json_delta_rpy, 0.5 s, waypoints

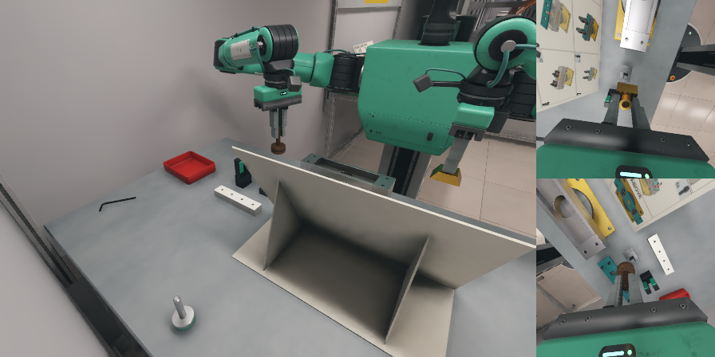R 477 -245 203, -1 0 -100, 92 -38 -1, 11. L 435 139 216, 0 0 -100, -100 0 0, 22. Base. Camera 992 120 474, -66 -51 -55, -60 80 -2

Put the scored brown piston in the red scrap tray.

{"right": {"position": {"x": 43.9, "y": -187.8, "z": -37.3}, "rotation": {"roll": -0.4, "pitch": -0.3, "yaw": -24.0}, "grip": 0.00}, "left": {"position": {"x": 0.1, "y": -0.6, "z": 0.8}, "rotation": {"roll": 0.1, "pitch": 0.0, "yaw": 0.0}, "grip": 0.00}, "base": {"forward": -0.1, "left": 0.0, "turn_left": 0.0}}
